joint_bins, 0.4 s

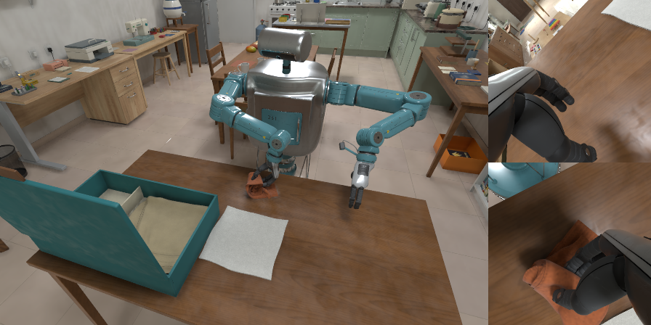R joints 105 -2 -105 78 90 -89 -29, 489 -28 859, 25 -74 -63, -21 59 -78, 12, tips 15 32 124, 21 58 124, 4 59 125. L joints 119 75 -112 117 62 -56 52, 528 348 902, 0 0 -100, -100 0 0, 64, tips 15 -7 124, 21 -86 125, 4 -86 126. Torso joints 218. Base. Camera 1305 206 1592, -75 -26 -60, -31 95 -2

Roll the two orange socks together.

106 128 153 124 113 126 127 0 128 128 128 128 128 128 128 128 128 128 128 128 128 128 128 128 171 128 128 128 128 128 128 128 128 128 128 128 128 128
